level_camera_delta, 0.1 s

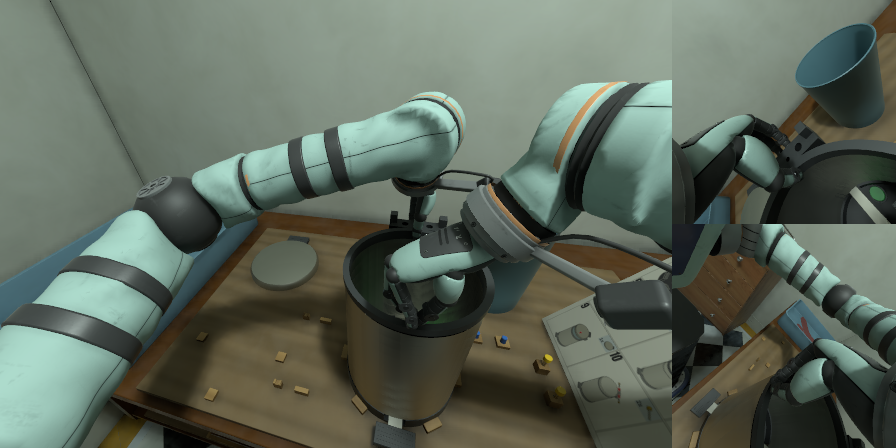R 69 239 172, 0 100 0, -96 0 27, 0, tips 12 33 104, 18 40 105, 3 40 105. L 126 261 365, 0 100 -1, -30 -1 -96, 25, tips 13 -20 104, 20 -58 105, 3 -58 105. Base. Camera 1333, -3 56 83, 100 5 0

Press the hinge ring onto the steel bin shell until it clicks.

R500509500t500503499i500501500m500500500 L500503499500500500485t505457477i497530487m501518493 B500500500
